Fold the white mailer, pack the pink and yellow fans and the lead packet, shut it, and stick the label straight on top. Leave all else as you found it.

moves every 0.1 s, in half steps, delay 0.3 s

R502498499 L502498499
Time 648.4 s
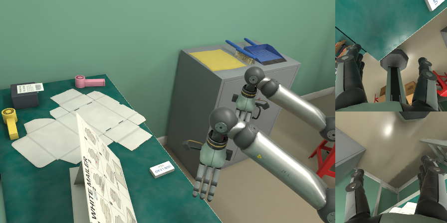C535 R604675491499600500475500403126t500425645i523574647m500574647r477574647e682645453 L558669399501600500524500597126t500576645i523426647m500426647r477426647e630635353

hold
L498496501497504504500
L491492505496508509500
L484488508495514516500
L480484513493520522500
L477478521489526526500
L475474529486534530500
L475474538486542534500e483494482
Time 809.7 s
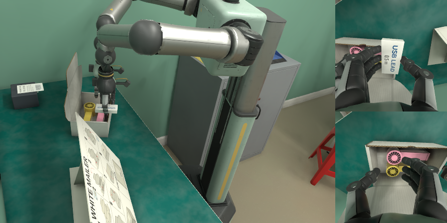C535 R445671521495600493525495403047t500467645i523531646m500532646r477531646e472570590 L456670487501600500509500400039t500529645i523472646m500472646r477472647e498569433

R488454558476434519500t500502500i500498500m500499500r500499500e549496610
R487454557476434519500t500501500i500499500m500499500r500500501e552502599 L503498496
R487454552476434519500t500505499i500497500m500497500r500497500e549502580
R482456555476436519500t500501501i500499501m500499501r500499501e543500559 L503498496
R474460554476436519500t500501500i500499500m500500501r500499500
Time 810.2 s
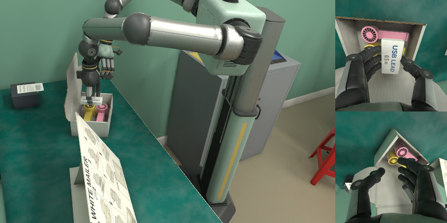C535 R441658538489593466578486438028t500477644i523522646m500523646r477523646e483563624 L440671498501600500509500400039t500529645i523472646m500472646r477472647e493572452

R450468542477442517500t500506498i500497499m500497499r500496499
R425476524481450515500t500499501i500499500m500499500r500499500
R410496498490470510500t500504499i500497499m500497499r500497499
R413508481497490504500t500497502i500501501m500499501r500500501
R447508481t500498501
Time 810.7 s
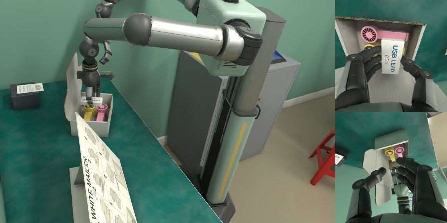C535 R433647552501581442600496495025t500480644i523520646m500522647r477521646e492564638 L440670498500600500509500400039t500529645i523472646m500472646r477472647e493572452

hold
hold
hold
hold
hold
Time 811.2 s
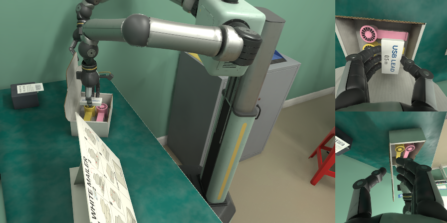C535 R416647550506579439600499509023t500479645i523520647m500520647r477520647e483565624 L439671497500600500509500400039t500529645i523472646m500472646r477472647e493572452

R499500494 L502500495
R499498494 L502500495
L503500496
hold
hold
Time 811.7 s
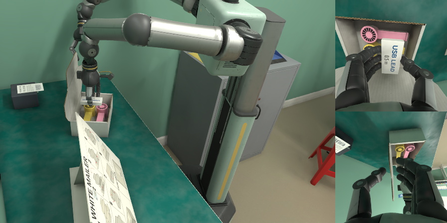C535 R416647550505579439600500508023t500479645i523520647m500520647r477520647e483565624 L440670497500600500509500400039t500529645i523472646m500472646r477472647e493572452

hold
L504542498
L504582498
L503592496
L501574497500498500500e497548524
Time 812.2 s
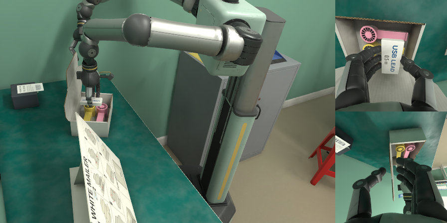C535 R416647550505579439600500508023t500479645i523520647m500520647r477520647e483565624 L440671497500600500509500400039t500529645i523472646m500472646r477472647e493572452

L504554500e500536521
L504536498t500488497i500507499m500506499r500507499e499526516
L504518498t500496499i500502500m500502500r500502500e501512511
Lt500501500i500499500m500499500r500499500e501506506
hold
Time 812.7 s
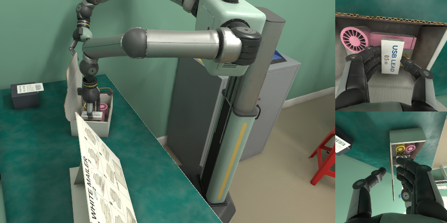C535 R415647550505579439600500508023t500479645i523520647m500520647r477520647e483565624 L440691497501600500510500400039t500529645i523472646m500472646r477472647e492585456

L504502498500500500500i500499500m500499500r500499500
L504502498t500501500i500498500m500499500r500498500
Lt500502500i500496500m500497500r500496500
L504502498t500507500i500492500m500494500r500491500
R504498498 Lt500508500i500491500m500494500r500490500
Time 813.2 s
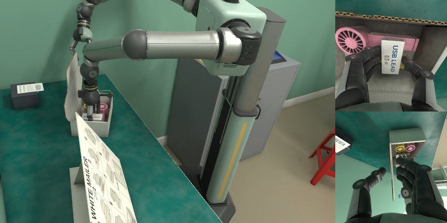C535 R416647550505579439600500508023t500479645i523520647m500520647r477520647e482565624 L440693497500600500510500400043t500531645i523471646m500471646r477471646e492586456

Lt500505500i500491500r500490500
Li500493501r500492501
Li500494501
hold
Lr500497501
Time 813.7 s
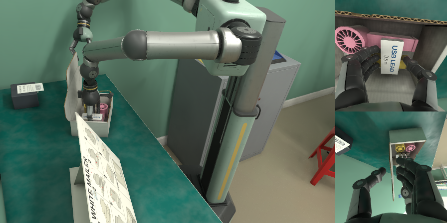C535 R416647550505579439600500508023t500479645i523520647m500520647r477520647e483565624 L439693497500600500510500400055t500538645i523464646m500465646r477464646e492586456

hold
Li500498500r500498500
L504496500r500499500
L504466500i500499500
L504432498500502500500t500498500i500501500m500502500r500501500
L504412491502508504500t500495500i500506500m500505500r500505500
